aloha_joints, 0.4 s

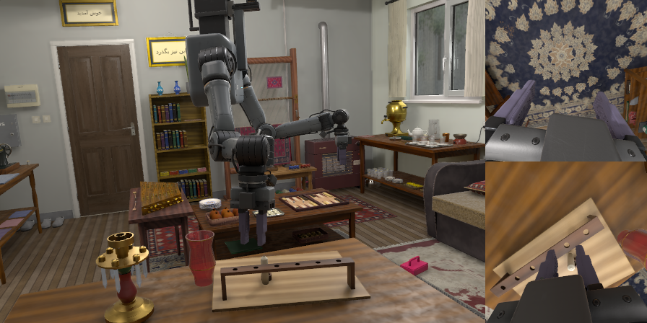R joints 7 29 59 70 35 -94 7, 207 -791 1002, -4 -13 -99, -97 25 0, 31. L joints 18 -4 6 87 -22 -106 17, 525 228 995, 0 0 -100, 0 -100 0, 94. Torso joints 613. Base. Camera 319 -1659 1340, -14 98 -17, 99 13 -6
[0.308, -0.073, 0.101, 1.523, -0.382, -1.843, 0.295, 1.00, 0.131, 0.511, 1.028, 1.226, 0.613, -1.647, 0.125, 0.33, 0.613, 0.000, 0.000, 0.000]

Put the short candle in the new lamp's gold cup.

[0.308, -0.074, 0.101, 1.522, -0.382, -1.842, 0.295, 1.00, -0.015, 0.290, 0.870, 1.503, 0.700, -1.452, 0.172, 0.33, 0.613, 0.000, 0.000, 0.000]
